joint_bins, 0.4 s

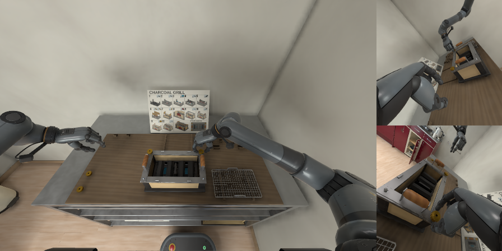R joints 34 50 -45 114 77 -63 -29, 495 -66 151, 1 1 -100, 12 99 1, 18, tips 17 23 124, 26 70 125, 6 44 75, -13 40 66. L joints -14 77 15 101 129 -69 -71, 457 405 232, 14 -28 -95, -39 86 -31, 20, tips 17 -21 123, 26 -71 125, 6 -44 75, -13 -41 67. Torso joints 776. Base. Head 0 45. Camera 130 0 693, 71 0 -71, 0 -100 0

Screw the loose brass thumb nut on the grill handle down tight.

143 120 127 107 164 103 67 47 128 128 128 128 128 128 128 128 128 128 128 128 125 128 131 129 128 128 128 54 128 128 128 128 128 128 128 128 128 128 128 128 128 128 128 128 128 128
